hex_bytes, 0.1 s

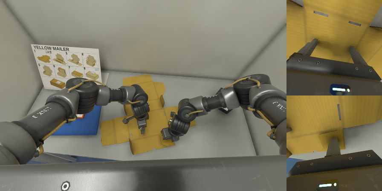R 142 806 218, -10 99 -2, 97 10 23, 0. L -15 811 304, 0 100 0, -23 0 97, 104. Base. Camera 826, 0 85 53, 100 0 0

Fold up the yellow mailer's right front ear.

800800800800800800FFF8008008008008008000EE800800800
